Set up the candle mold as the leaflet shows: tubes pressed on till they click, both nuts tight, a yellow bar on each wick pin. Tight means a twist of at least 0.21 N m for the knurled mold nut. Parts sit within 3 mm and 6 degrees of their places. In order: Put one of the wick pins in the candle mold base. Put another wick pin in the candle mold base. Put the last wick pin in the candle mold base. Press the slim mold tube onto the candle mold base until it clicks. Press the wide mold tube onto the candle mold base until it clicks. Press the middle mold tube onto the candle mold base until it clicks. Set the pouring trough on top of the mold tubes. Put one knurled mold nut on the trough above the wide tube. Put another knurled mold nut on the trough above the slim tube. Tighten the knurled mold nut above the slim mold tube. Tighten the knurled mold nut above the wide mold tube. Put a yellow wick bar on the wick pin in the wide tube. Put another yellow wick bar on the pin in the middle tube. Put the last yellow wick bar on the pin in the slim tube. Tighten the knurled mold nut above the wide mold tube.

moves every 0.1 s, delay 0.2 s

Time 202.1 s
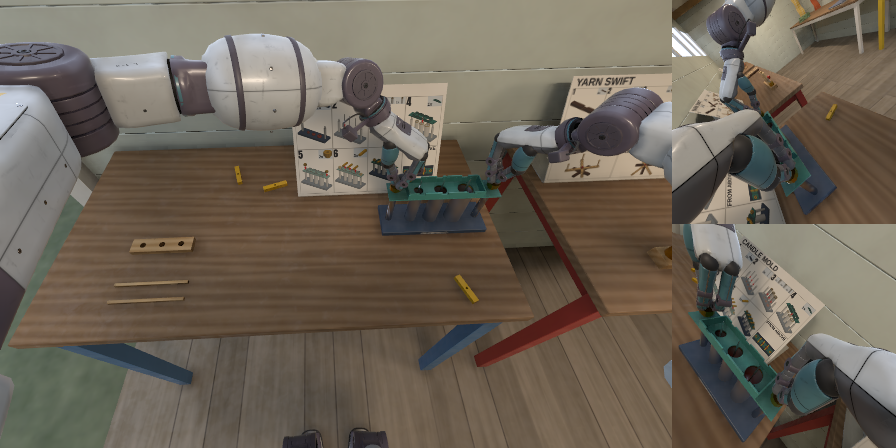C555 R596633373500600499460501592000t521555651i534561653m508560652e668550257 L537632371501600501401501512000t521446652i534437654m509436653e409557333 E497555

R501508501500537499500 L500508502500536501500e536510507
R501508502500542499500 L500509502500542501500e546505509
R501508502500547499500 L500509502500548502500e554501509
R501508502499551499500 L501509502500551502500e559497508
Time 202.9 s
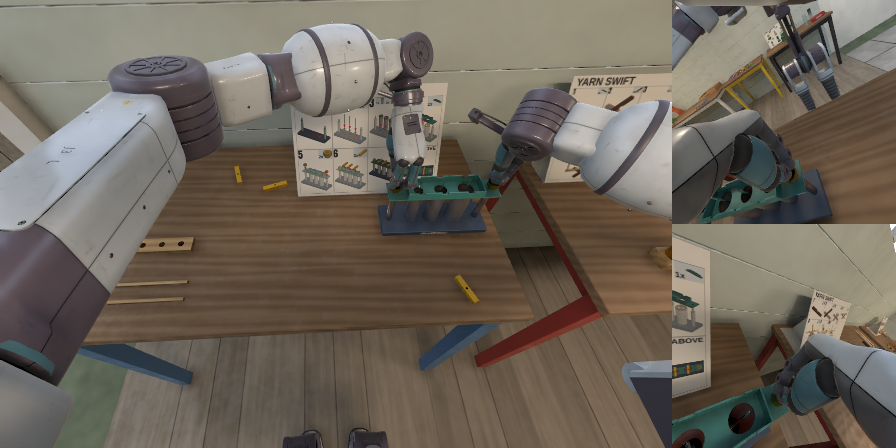C555 R596633373498600501576500565000t521555651i534561653m508560652e660564273 L536632370502600500484501599000t521446652i534437654m509436653e443563338 E497555

hold
R501501501 L501502502
R501495501498496500500 L500496502500496501500
R501494502499478500500 L500495502500478500500
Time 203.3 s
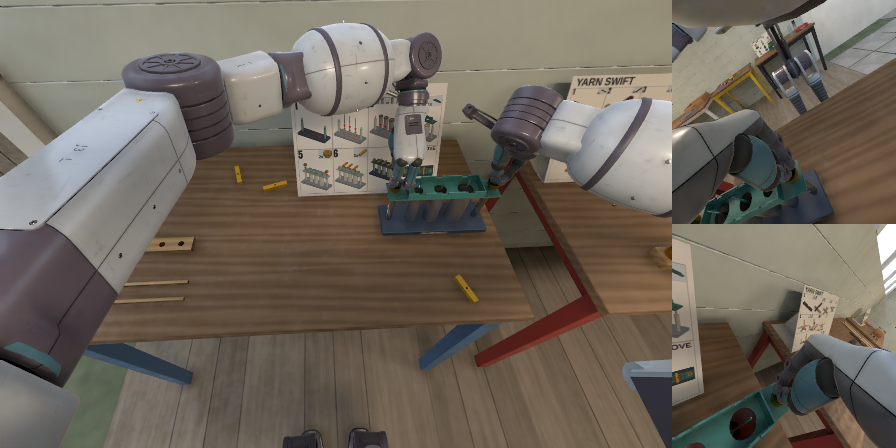C555 R596633373500600501580499561000t521556651i534561653m508560652e658566277 L536632370501600500489500599000t521446652i534437654m509436653e447562338 E497555

R500496501500459500500 L500496500501459500500e455503496
R500500497500450500500 L498500497500450499500e445504493
R499500497500450501500 L499500497500450498500
R500500499500456502500 L499501499500456498500e450501490
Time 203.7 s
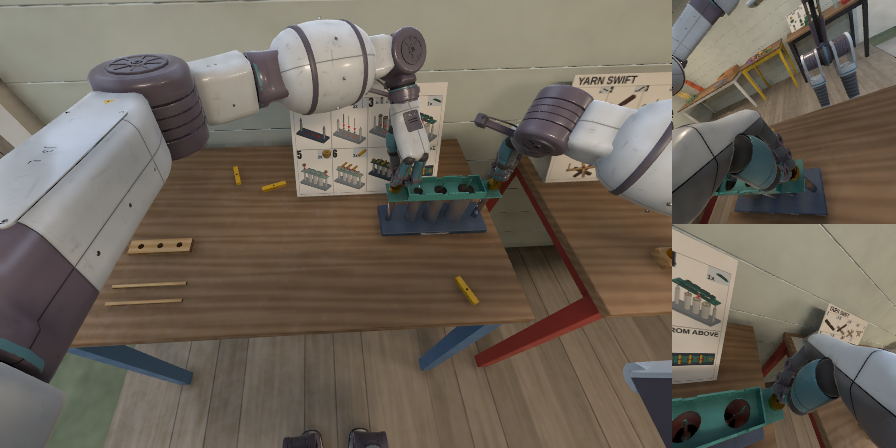C555 R596631372501600499549500587000t522556651i535562654m508560652e662561269 L536630370499600501450499587000t521446652i534437654m509436653e437562336 E497555

R502504500500462502500 L500504500499462498500
R503504501500465502500 L501503501500465498500e464492493
R502503501500467502500 L501502500500467498500e470480495
R500501500500469502500 L500501499500469498500
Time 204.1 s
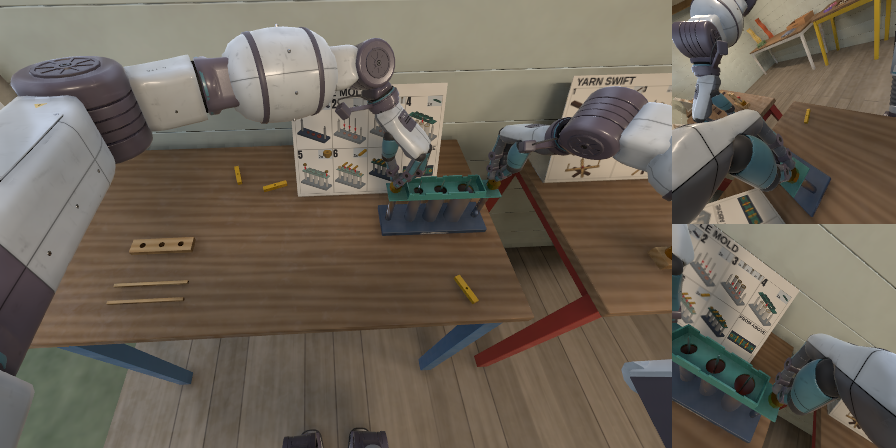C555 R596631372502600499487501599000t522556651i535562654m508560652e667554257 L536630370499600500408499540000t521446652i534437654m509436653e417561334 E497555

R500500499500470502500 L499501499500470498500e482474496
R500502500499471502500 L499503499500470499500
R501502501499472501500 L500501500501472499500
R500503501499472501500 L501503499500473499500e492494498
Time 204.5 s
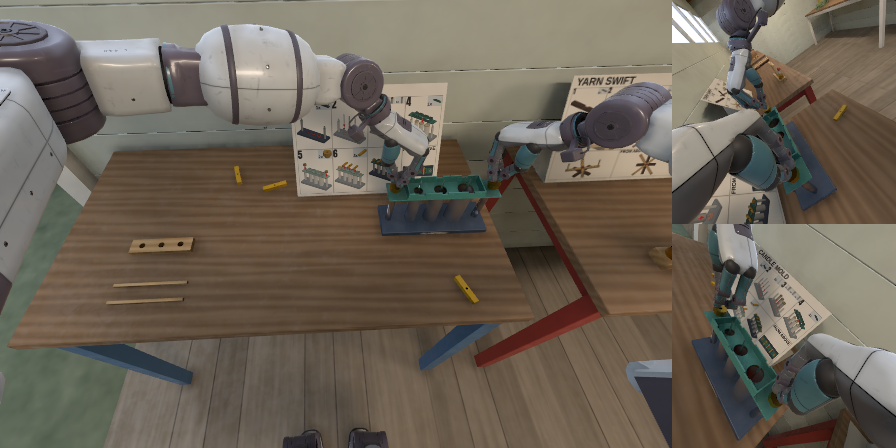C555 R596631372501600500449501586000t522556651i535562654m508560652e668552256 L536630371499600500400499500000t521446652i534437654m509436653e408551333 E497555

R499502500499473501500 L500503499500473499500e490519496
R499501500499471501500 L500503499501471500500e491540494
R499500501499466501500 L499501500501466500500e497544494
R500501500499462500500 L500501500501462500500
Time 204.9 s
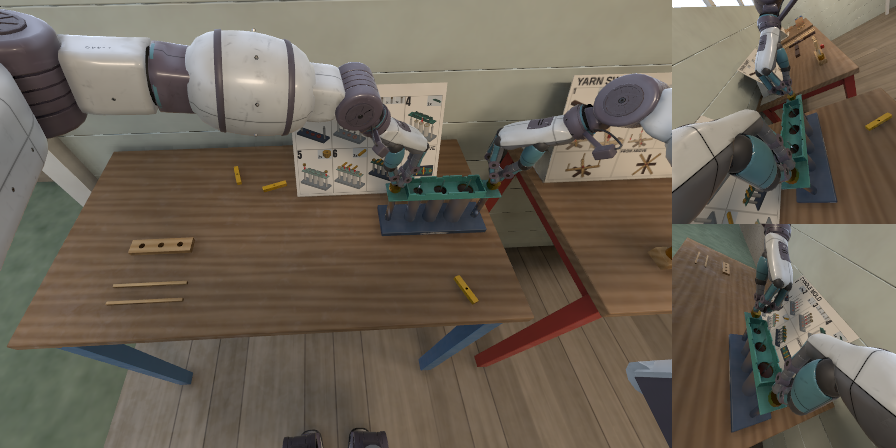C555 R596631372501600500416501554000t522556651i535562654m508560652e666555260 L536630370500600499411500454000t521446652i534437654m509436653e404548331 E497555

R500502500499458500500 L501501501501458500500
R500501501498454500500 L502501500501454501500
R500502501498451500500 L501502499501451502500e538518508
R499501501498449499500 L501501500501449502500
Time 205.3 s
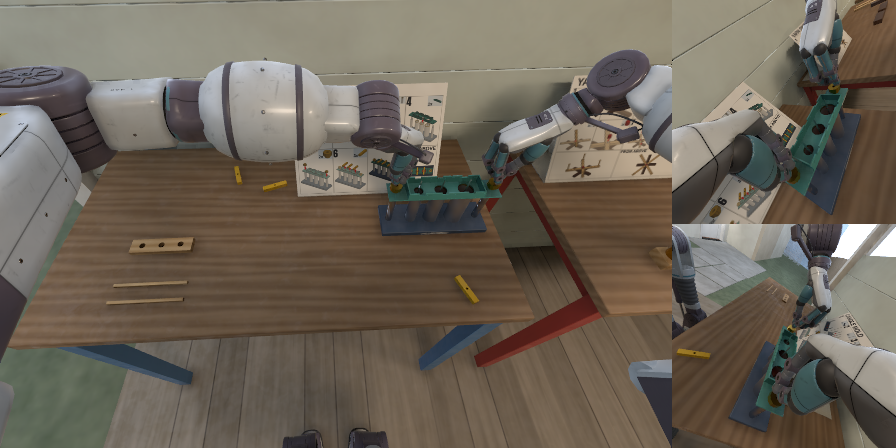C555 R597631372500600501400500498000t522556651i535562654m508560652e661561271 L536630370501600499451499413000t521446652i534437654m509436653e406562330 E497555

R499501500498448498500e470507546 L501501500501448502500e553517508
R499501500499447498500 L501503498500447502500e557511508
R499500501499447498500 L501501499500447502500e558487511
R499500500499447498500 L501501499500447503500e558466513
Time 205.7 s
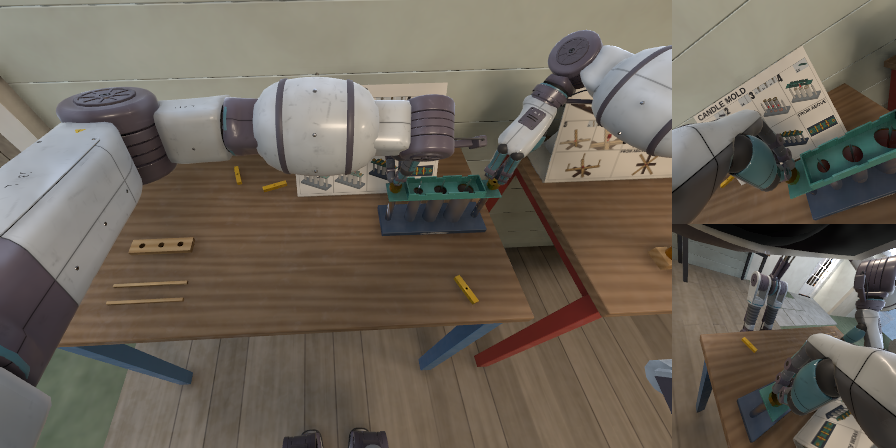C555 R597631372499600501429500429000t522556651i535562654m508560652e650566289 L536630370502600499525498403000t521446652i534437654m509436653e423571333 E497555

R499504500498458498500e483494523 L501503499500459503500e546469509
R499511500498479498500e491491514 L501510499500480503500
R499512500499507498500e500489504 L499512499499506502500e501494501
R499508500500533498500e510494490 L499508499499532501500e477483502
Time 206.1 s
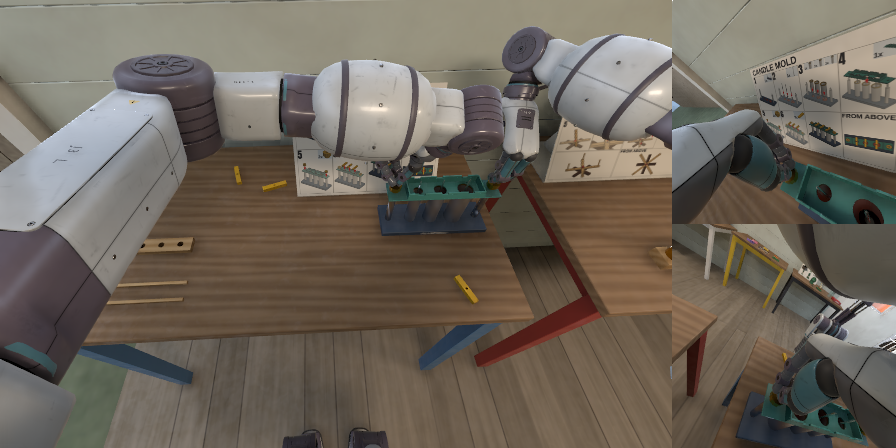C555 R596633373499600500488500401000t522556651i535562654m508560652e641565301 L536632370502600500579499439000t521446652i534437654m509436653e443562337 E497555

R500508500500546499500e517501480 L500508500499547501500e463478502
R500508500500548501500 L500508500499549501500e457481500
R500508501500549501500 L499508500499549501500e455484497
R501508501500551501500 L499508500499551500500e452485494
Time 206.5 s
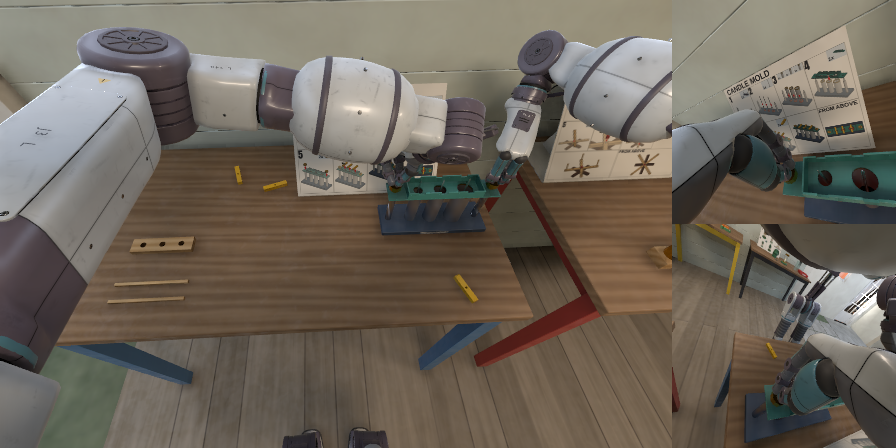C555 R597633374502600500452501412000t521556651i534561653m508560652e645562300 L537632371501600500551500414000t521446652i534437654m509436653e438556339 E497555

R501508501501552502500 L499509500499552500500e452486492
R500508501501552502500 L498509500499552500500e457487491
R501508501501550501500 L498509500499550500500e465486491
R501507501501542501500 L498509501499543500500e477485494
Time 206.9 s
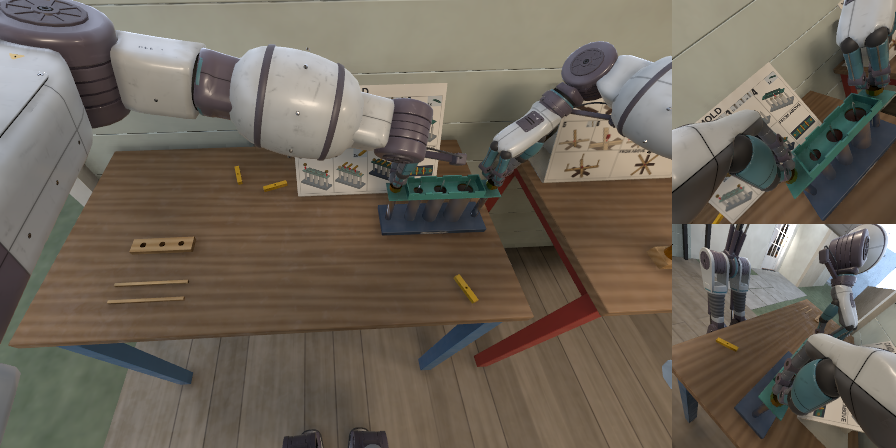C555 R597633373502600499405502468000t521556651i534561653m508560652e655560285 L537632371500600501479501402000t521446652i534437654m509436653e419547337 E497555

R501507501501535502500 L498509501498535500500
R500508501501532502500 L498509501498532500500
R500507501501529501500 L498509502499529500500
R500507501501525500500 L498509502500525501500
